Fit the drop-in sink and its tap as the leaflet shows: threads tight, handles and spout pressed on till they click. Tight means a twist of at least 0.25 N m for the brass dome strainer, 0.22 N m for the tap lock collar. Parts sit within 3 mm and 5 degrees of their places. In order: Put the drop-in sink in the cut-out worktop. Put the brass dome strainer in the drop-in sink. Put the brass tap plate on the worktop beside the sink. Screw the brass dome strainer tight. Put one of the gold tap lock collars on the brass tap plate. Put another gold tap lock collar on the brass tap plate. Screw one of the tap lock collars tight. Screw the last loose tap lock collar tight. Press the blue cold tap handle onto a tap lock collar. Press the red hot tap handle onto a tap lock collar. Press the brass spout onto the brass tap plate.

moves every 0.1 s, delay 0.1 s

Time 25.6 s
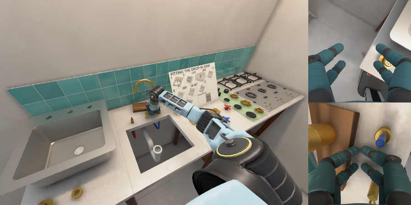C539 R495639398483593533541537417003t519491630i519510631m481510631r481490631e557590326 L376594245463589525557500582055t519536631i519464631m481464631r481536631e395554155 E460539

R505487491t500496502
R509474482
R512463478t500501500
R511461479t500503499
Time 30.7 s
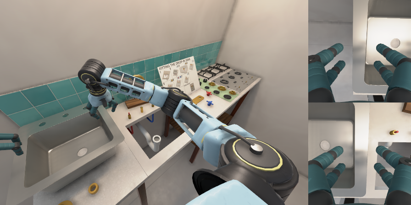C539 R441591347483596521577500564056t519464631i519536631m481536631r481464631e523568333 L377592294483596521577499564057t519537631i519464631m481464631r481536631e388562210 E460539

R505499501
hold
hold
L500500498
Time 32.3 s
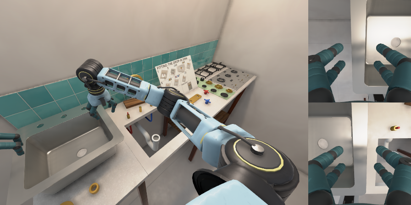C539 R439596349491599510577500564056t519464631i519536631m481536631r481464631e515566330 L374594295489598513577500564057t519537631i519464631m481464631r481536631e388562214 E460539

R493535508489500491500 L492525509487500489500
R497536504493500494500 L495528506490500492500
R500532501 L498529503493500495500
R501522500 L500527501
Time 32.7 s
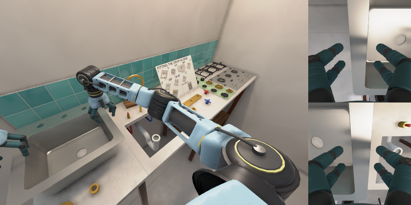C539 R437607351500600500577500564056t519464631i519536631m481536631r481464631e508566325 L373603297500600501577500564057t519537631i519464631m481464631r481536631e392562223 E460539

L501524500
L501517499
hold
hold
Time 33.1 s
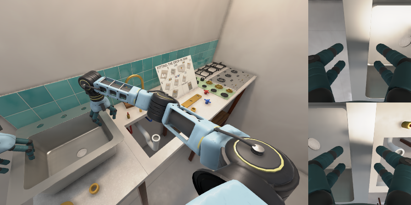C539 R437610351500600500577500564056t519464631i519536631m481536631r481464631e508567325 L372609297500600500577500564057t519537631i519464631m481464631r481536631e393564224 E460539

hold
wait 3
R502500498500499500500t500505500i500495500m500495500r500505500 L501499499500499500500t500495500i500505500m500505500r500495500
hold
Rt500505500i500495500m500495500r500505500 Lt500495500i500505500m500505500r500495500
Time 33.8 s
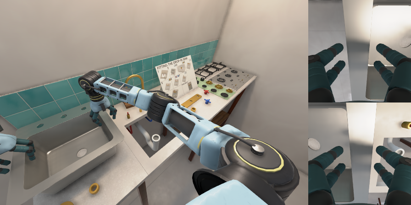C539 R437610351500600500577500564055t519464631i519536631m481536631r481464631e508567325 L372610297500600500577500564056t519536631i519464631m481464631r481536631e393565224 E460539

R502499499500500501500t500505500i500495500m500495500r500505500 Lt500495500i500505500m500505500r500495500
Rt500505500i500495500m500495500r500505500 L501499499501500500500t500495500i500505500m500505500r500495500
Rt500505500i500495500m500495500r500505500 Lt500495500i500505500m500505500r500495500
Rt500505500i500495500m500495500r500505500 Lt500495500i500505500m500505500r500495500
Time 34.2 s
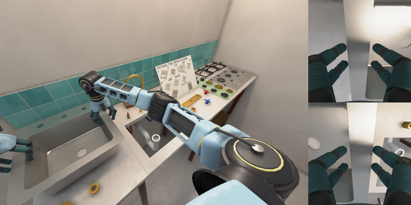C539 R437610351500600500577500564041t519472631i519529631m481529631r481471631e509568326 L372610297500600500577500564042t519529631i519471631m481471631r481529631e393565223 E460539

Rt500505500i500495500m500495500r500505500 Lt500495500i500505500m500505500r500495500
Rt500505500i500494500m500494500r500506500 Lt500495500i500505500m500505500r500495500
Rt500505500i500499500m500499500r500506500 Lt500495500i500501500m500501500r500495500
Rt500500499r500506500 Lt500501500r500495500
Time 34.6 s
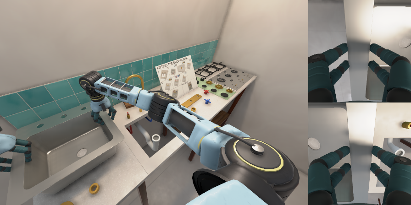C539 R437610351500600500577500564033t519477631i519526632m481526632r481476631e509568326 L372610297500600501577500564033t519524631i519474631m481474631r481524631e393565223 E460539

Rt500509497i500485496m500485496r500513496 Lt500491497i500515496m500515496r500486496
Rt500526488i500459479m500460479r500537480 Lt500474489i500540480m500540480r500463481
R502498499t500538477i500445457m500445457r500552458 L501498499t500461477i500554458m500554458r500448459
R502489499t500540473i500444450m500444450r500553451 L502489499t500459473i500556450m500556450r500446451
R502478499t500539474r500552452 L501479499t500461474r500448452
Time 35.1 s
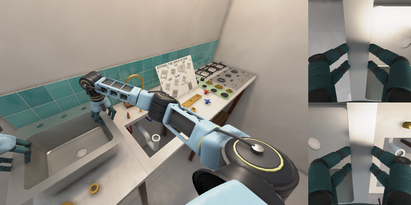C539 R437610351499600499576501564027t519480629i519524631m481523631r481480630e510568326 L373610297501600501577499564027t519520629i519477631m481477631r481520630e393565223 E460539

R503467499t500538476r500551453 L502467497t500462475r500448453
R505461496r500551454 L503460495t500463476r500449454
R509457490 L507456488r500449455
R513460482e503483504 L511459480
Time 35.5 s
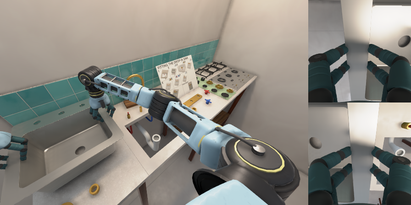C539 R437602350497600498576504564025t519481629i519523631m481523631r481481630e510564326 L373602297502600502577497564026t519519629i519477631m481477631r481520630e393561221 E460539

R519470470e515486510 L516469468e488486476
R524482460e522490512 L521481458e484488463
R528491453e527493513 L525490451e486494456
R530494450e526490511 L527493448e488497455
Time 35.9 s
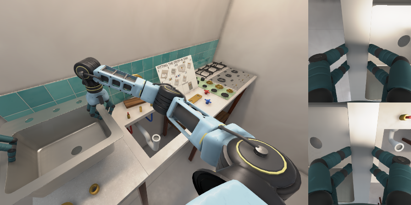C539 R442594341496600498576504565025t519481629i519523631m481523631r481481630e518562330 L378595288502600503577497564026t519519629i519477631m481477631r481520630e388558210 E460539

R530496449e523485510 L528495448e492500457
R529496451e521481509 L527495450e495501460
R527497457e515480506 L524496455e497500466
R522496465e509484504 L520496463e499500475
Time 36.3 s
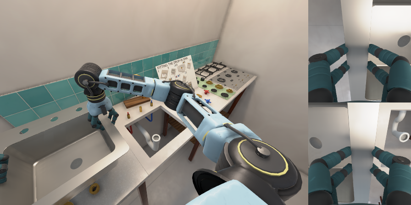C539 R450594326496600498576504565025t519481629i519523631m481523631r481481630e527558334 L386594273502600503577496564026t519519629i519477631m481477631r481519630e385559195 E460539

R516496477 L513495475e500499487
Rt500537477i500446449m500446449 Le500499497
Lt500463477i500554449m500554449
hold
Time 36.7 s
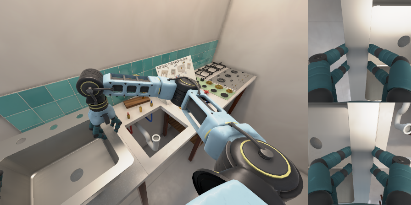C539 R454595319497600498576504564025t519481629i519523631m481523631r481481630e529557335 L390595266503600503577496564026t519519629i519477631m481477631r481519630e385560190 E460539

hold
hold
B500497500
B500487500
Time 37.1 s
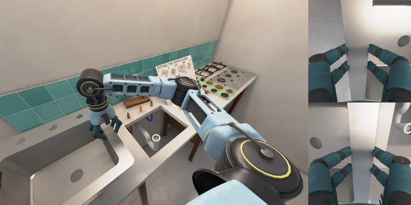C539 R454595319497600497576504564025t519481629i519523631m481523631r481481630e530556335 L390595266503600502577496564026t519519629i519477631m481477631r481520630e385560190 E460539

B501473500
B502460500
Lt500464478 B502449500
Rt500536478 B502442499
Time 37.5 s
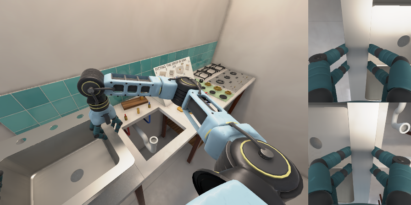C539 R455595320497600498576504564025t519481629i519523631m481523631r481481630e532557337 L391595267504600503577495564026t519519629i519477631m481477631r481519630e387560192 E460539

B502439499
B502441500
B502445500
B502453500
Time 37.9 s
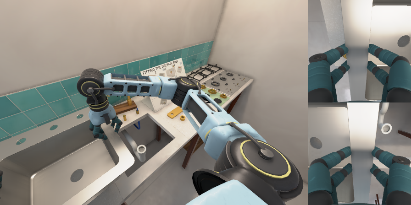C539 R454595319497600497576505564025t519481629i519523631m481523631r481481630e529556334 L390594265503600502577496564026t519519629i519477631m481477631r481520630e384560189 E460539

B501464500
B500477500
hold
hold
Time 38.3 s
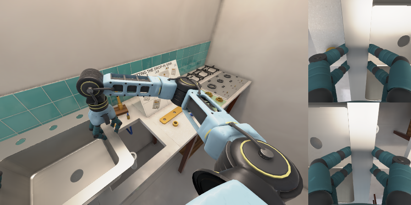C539 R453595318496600497576505564025t519481629i519523631m481523631r481481630e528556333 L389594265503600502577497564026t519519629i519477631m481477631r481520630e384560188 E460539

L496496494
hold
hold
hold
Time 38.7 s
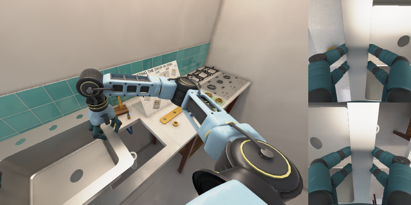C539 R454595319497600498576504564025t519481629i519523631m481523631r481481630e530557336 L390595266503600503577496564026t519519629i519477631m481477631r481520630e386560191 E460539

hold
hold
hold
R510496506502500498500t500536479i500446448m500446448r500551455 L509496505499500502500t500464479i500554448m500554448r500449456
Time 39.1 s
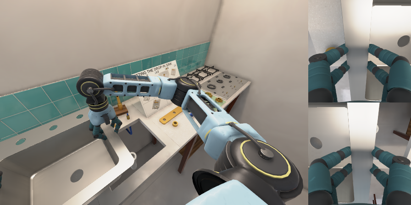C539 R454595319497600497576504564025t519481629i519523631m481523631r481481630e529557335 L390595266503600502577496564026t519519629i519477631m481477631r481520630e385560190 E460539

R521497516503501497500 L519496514498500503500
R533498527503501496500 L532497525497500504500e501494536
R542498534 L540497533e503492545
R546499538 L544497537e506492551
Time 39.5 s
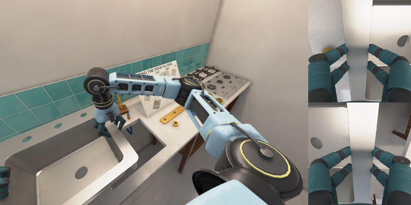C539 R460595324497600497577504564025t519481629i519522631m481523631r481481630e538557336 L396595271503600502577496564026t519519629i519477631m481477631r481520630e386559197 E460539

R547499539 L545497537e509495552
R546499539 L545498537e511489551
R546499538 L544498537e515487553
R546498538503500496500 L544498537497500503500e518488552
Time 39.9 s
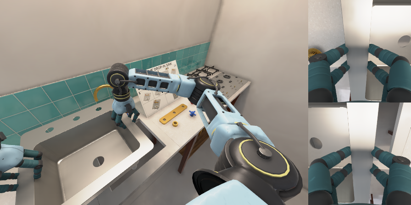C539 R473596337497600497577505564025t519481629i519522631m481523631r481481630e552557336 L409596283503600502577497564026t519519629i519477631m481477631r481520630e388557211 E460539

R546498538 L544498537e522491553
R546499538 L545498536
R545500538 L544499536
R540505535 L539504533
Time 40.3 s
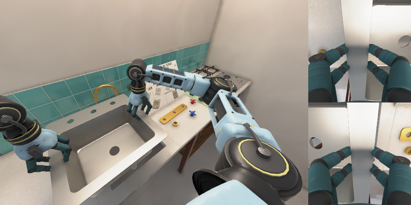C539 R487597349497600497577505564025t519481629i519522631m481522631r481481630e563557333 L423597296503600501577497564026t519519629i519477631m481477631r481520630e394555226 E460539

R533510531 L532510529
R521518523t500536480 L519517521t500465480m500554447
R509522514 L508522512
R502525507 L500525505
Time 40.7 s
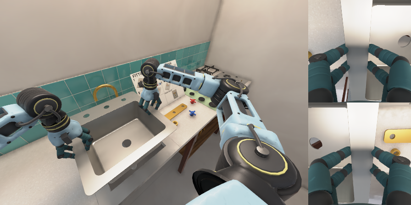C539 R496602359497600496577505564025t519481629i519522631m481522631r481481630e568558331 L432601305503600501577497564026t519519629i519477631m481478631r481520630e399557235 E460539

R499524502 L497524501
R499523500 L497523499
R500523499 L498523497
R501528498 L499528497
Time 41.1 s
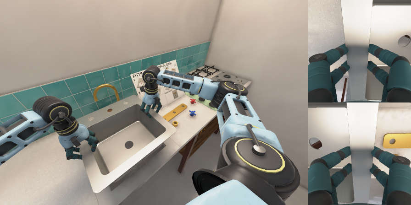C539 R496611361497600496577504564025t519481629i519522631m481522631r481481630e568560331 L432610307503600501577497564026t519519629i519477631m481478631r481520630e401561235 E460539

R501534498 L499534496
R501539497e491509502 L499539496
R500541498e490510502 L499541496
R500540498e490510502 L499540496
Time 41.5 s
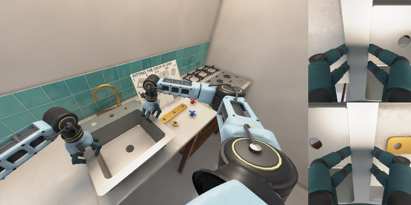C539 R496623361497600496577504564025t519481629i519522631m481522631r481481630e568563331 L432623307503600501577497564026t519520629i519477631m481478631r481520630e401567235 E460539

R501538497e489512502 L499538496
R501532497e489511502 L499532496
R501525497e490508502 L498524497t500465481i500554447
R500514498 L498514497
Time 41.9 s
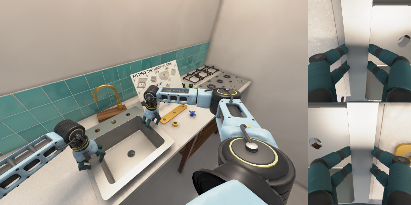C539 R496635361497600496577504564025t519481629i519522631m481522631r481481630e567566330 L432635307503600501577497564026t519519629i519477631m481478631r481520630e402571234 E460539

R500505498
L499499496
hold
hold
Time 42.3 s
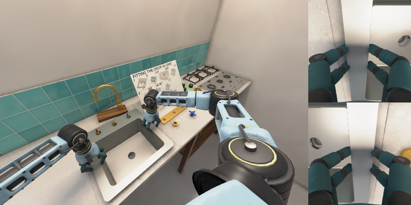C539 R496639361497600497577504564025t519481629i519522631m481522631r481481630e566567331 L432639307503600501577497564026t519520629i519478631m481478631r481520630e403573235 E460539

hold
R500497497 L497496497
R499497497t500535481i500447447 L497496496498500504500
hold
R499497497 L497496496
R499497497
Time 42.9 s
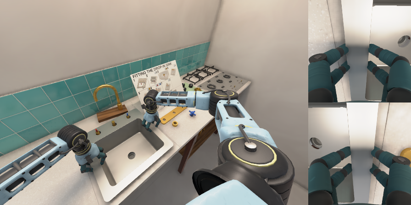C539 R496639361497600497577504564025t519481629i519522631m481522631r481481630e566567331 L432639307503600502577496564026t519520629i519478631m481478631r481520630e402573234 E460539

R499497497503500497500
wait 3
R500500498t500519493i500464480m500464480r500532483 L498499497t500481493i500536480m500536480r500468484
Rt500499500i500499500m500499500r500499500 Lt500501500i500501500m500501500r500501500
Rt500498500i500502500m500502500r500498500 Lt500502500i500498500m500498500r500502500
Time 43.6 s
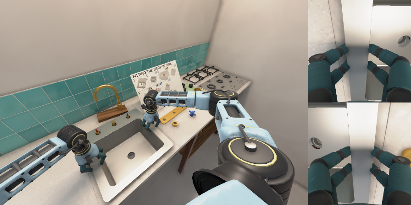C539 R495639361497600497577504564026t519480629i519523631m481523631r481480630e566568331 L431639307503600502577497564027t519520629i519477631m481477631r481520630e402573234 E460539

Rt500497500i500504500m500504500r500497500 L500499499t500503500i500496500m500496500r500503500
R501500499t500491501i500511500m500511500r500490500 Lt500509500i500490499m500490499r500510500
Rt500487501i500514499m500513499r500487500 L502499500t500513501i500488499m500488499r500513500
R501500500i500514499m500513499 Li500490500m500490500r500511501
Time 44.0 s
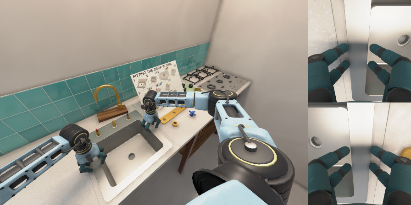C539 R496640361500600500577501564044t519470630i519531631m481531631r481471630e565568332 L431639307500600500577500564045t519530630i519469631m481469631r481529630e403573237 E460539

Ri500512500m500511500 L501499499i500495500m500495500r500507501
R501499499i500504500m500504500 Lt500503501
Ri500499501m500501501r500499501
Rm500498501
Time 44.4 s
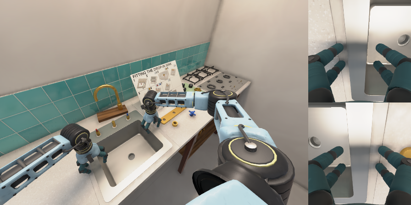C539 R496640361500600500577500564059t519464631i519540631m481539631r481464631e565568332 L431639308500600500577500564056t519536631i519464631m481464631r481536631e404573237 E460539

Ri500497500
Ri500497500m500497500
hold
Rt500499501i500499500
Rm500497500
hold
hold
R499499498 L499499498
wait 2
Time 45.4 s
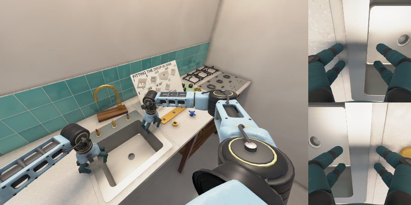C539 R496640361500600500577500564058t519463631i519537631m481536631r481464631e565568332 L431639307500600500577500564057t519537631i519464631m481464631r481536631e403573237 E460539

hold
hold
R500488499t500497500i500503500m500503500r500496500 L500487498t500495500i500505500m500505500r500495500
R500475499500501500500 L499473498
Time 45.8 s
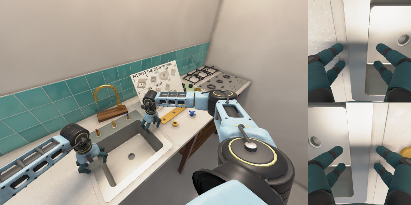C539 R496640361500600500577500564058t519463631i519537631m481536631r481464631e565568332 L431639307500600500577500564057t519537631i519464631m481464631r481536631e403573237 E460539

R501457498501504501500m500504500 L496456493501498501500t500495500i500505500m500505500r500495500
R503447497502510502500 L491447485501496501500t500495500i500505500m500505500r500495500
R507452496504520503500 L482453469501490503500t500489498i500516497m500516497r500484497
R510465494506530505500 L472467454501485504500t500497500i500503500m500503500r500497500
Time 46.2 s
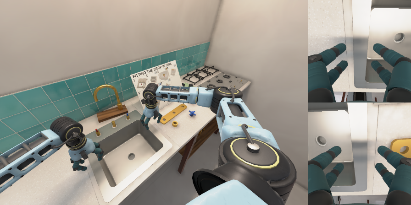C539 R497625361498600502582501557063t519460631i519539631m481539631r481460631e569563331 L429624304499600501574500567041t519528631i519472631m481472631r481528631e398566233 E460539

R512480493507537506500 L464480443502480505500t500488497i500518495m500518495r500482495
R513489493507540507500 L461489437502479505500t500504501i500495501m500495501r500505501
R514494494507541508500 L460492435502478506500t500504501
R514495494506541509500 L460494435502478506500r500510502
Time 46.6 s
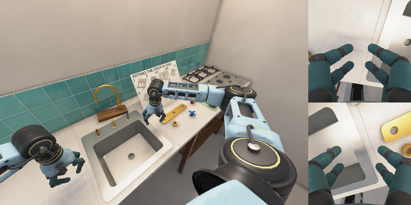C539 R500620360494599510597504524063t519460631i519539631m481540631r481460631e574561329 L419619288493600503560502580028t519524630i519479629m481479629r481520630e390564220 E460539

R514496494506541510500 L460494435502477506500
R514496493506540511500 L459494435502477506500
R513496493505540512500 L459494434502477506500
R513496493505540513500 L459495434503478506500
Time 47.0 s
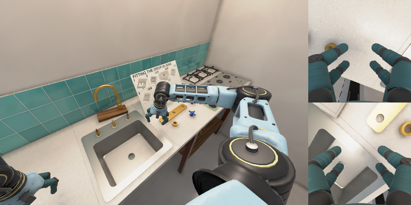C539 R505619359489597522596516475063t519460631i519539631m481540631r481460631e584559324 L404617266485599504536502593040t519529631i519472631m481472631r481528631e384561192 E460539

R513496494505540513500 L460495434503478506500
R513496494505538513500 L460495435504478505500
R511497495504532512500 L460495435504478506500
R509497496503525510500 L460494435505478506500
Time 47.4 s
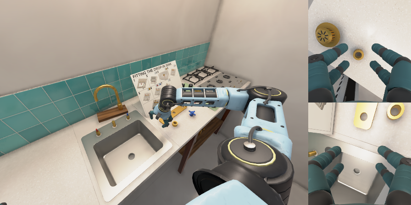C539 R509618358487594532574531440063t519460631i519539631m481540631r481460631e589557320 L391616246479598504513498599040t519529631i519472631m481472631r481528631e388558168 E460539

R506498497502516506500 L460494435505478506500
L460494435505478506500
L460494436506478506500
L460494436506479506500e548486449
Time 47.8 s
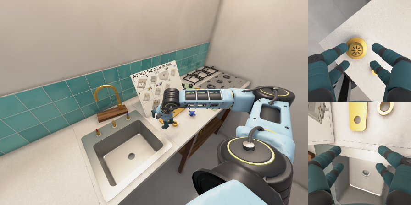C539 R510617357487592536563536431063t519460631i519539631m481540631r481460631e591556318 L378614226472596504489492599040t519529631i519472631m481472631r481528631e401553148 E460539

L461494437506479506500e547490458
L463494439506480506500e546493464
L468495447505482505500
L475496457504486504500
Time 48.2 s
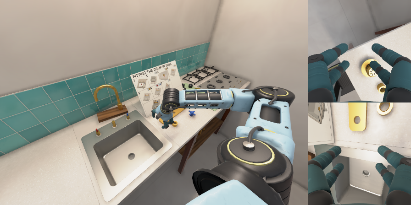C539 R510617357487592536563536431063t518460631i519539631m481540631r481460631e590556319 L366612207465594504468484593040t519529631i519472631m481472631r481528631e416550135 E460539

L484497473502491502500
hold
L498499495500498501500
L500499498
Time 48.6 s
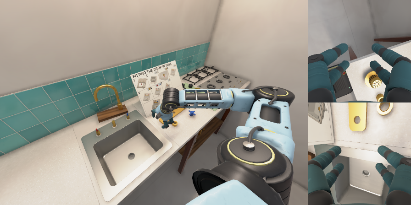C539 R510617357487592536563536431063t518460631i519539631m481540631r481460631e590556319 L362611200463593503462482590040t519529631i519472631m481472631r481528631e420549133 E460539

hold
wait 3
R502500500 L501500500
hold
L502500500
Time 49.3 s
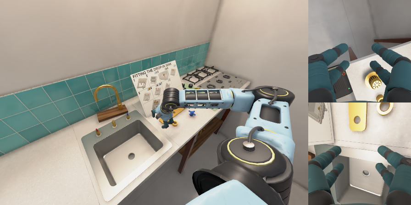C539 R510617357487592536563536431063t519460631i519539631m481540631r481460631e591556318 L362611200463593503461482590040t519529631i519472631m481472631r481528631e420549133 E460539

hold
L501500500
hold
hold
B500497500
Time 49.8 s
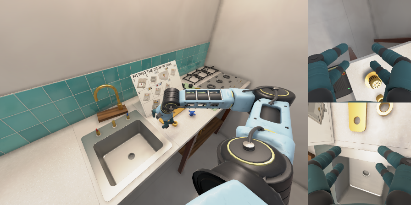C539 R510617357487592536563536431063t519460631i519539631m481540631r481460631e591556318 L362611200463593503461482590040t519529631i519472631m481472631r481528631e420549133 E460539

B501486500
B502471500
B503458500
B503448501
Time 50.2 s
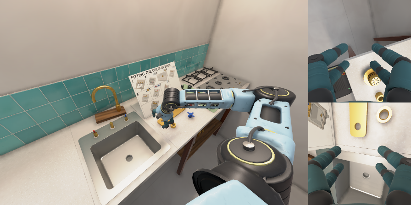C539 R511617358487592536564536431063t518460631i519539631m481540631r481460631e593556320 L363612201463593503461481590040t519529631i519472631m481472631r481528631e421549135 E460539

B504443501
B504443501
R499498498500500500500 B503449500
B502459500
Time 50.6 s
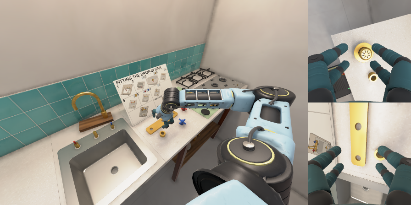C539 R510618357487593535563535431063t519460631i519539631m481540631r481460631e590556317 L361611200462593503461482590040t519529631i519472631m481472631r481528631e419549132 E460539

B502472500
B501486500
hold
hold
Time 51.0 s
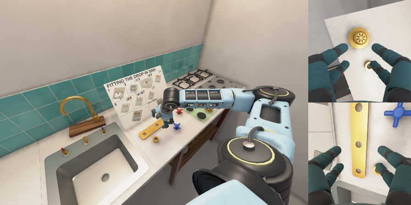C539 R509617357487593535563535431063t519460631i519539631m481540631r481460631e589556317 L361611200462593503461482590040t519529631i519472631m481472631r481528631e418549132 E460539

R499499498
hold
hold
hold
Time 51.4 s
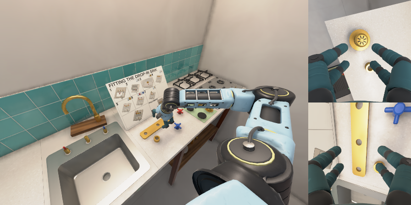C539 R510617358487593536563535431063t518460631i519539631m481540631r481460631e591556319 L362611200463593503461482590040t519529631i519472631m481472631r481528631e420549133 E460539

hold
hold
R499503502497500499500 L497503499500498497500
R497508507492500497500 L495506500500496494500
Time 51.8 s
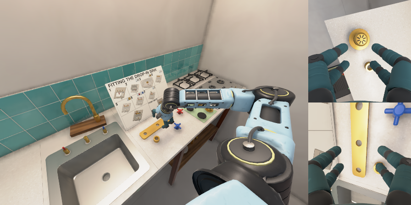C539 R510617358487593535563535431063t519460631i519539631m481540631r481460631e590556319 L361612200463593503461482590040t519529631i519472631m481472631r481528631e419549133 E460539

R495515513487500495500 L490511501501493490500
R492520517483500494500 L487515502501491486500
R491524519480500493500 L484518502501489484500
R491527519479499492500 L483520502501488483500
